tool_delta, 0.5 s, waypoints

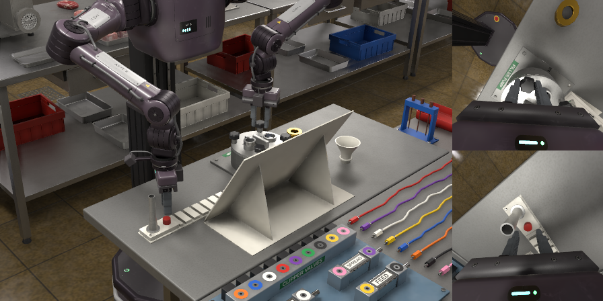R -145 938 1390, 1 100 0, -21 0 98, 35. L 121 903 1813, 0 100 0, 95 0 -31, 30. Base. Camera 1013, 1 49 87, 100 -1 0

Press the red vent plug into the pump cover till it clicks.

R500500500 L500500500500500634470 B500500500
